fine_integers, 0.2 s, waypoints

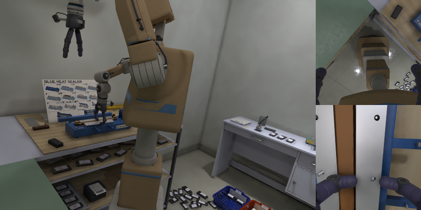R 327 -375 77, 6 -10 -99, -71 70 -12, 29, tips 0 -23 130, 0 23 131. L 341 59 524, 0 0 -100, 0 -100 0, 126, tips 0 75 146, 0 -74 147. Base. Camera -15 945 600, -1 -97 -25, -99 -3 15
32668,-37514,7726,-11972,28796,-1838,2935,0,-2335,13017,0,2259,13083,34100,5873,52395,-31395,0,35,12610,0,7456,14601,0,-7405,14655,0,0,0

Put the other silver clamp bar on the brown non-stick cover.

32694,-37488,7750,-11952,28761,-1890,1469,0,-1432,12516,0,863,12384,34084,5874,52395,-31400,-1,33,12610,0,7456,14601,0,-7405,14655,-2,-2,0
